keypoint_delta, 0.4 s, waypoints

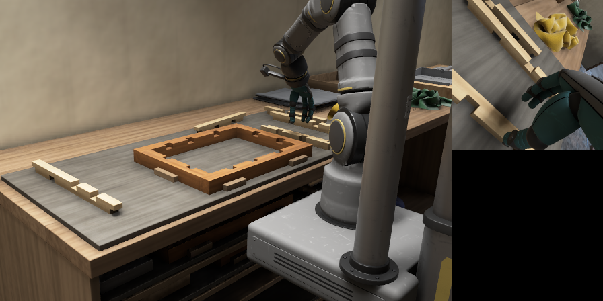R 211 342 1291, -8 99 -9, 70 12 71, 46, tips 12 11 105, 18 69 106, 3 69 106. Base. Camera 415, 1 32 95, 100 -2 0

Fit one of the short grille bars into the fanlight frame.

R471504471540517542546482548t500498500i500501500m500501500
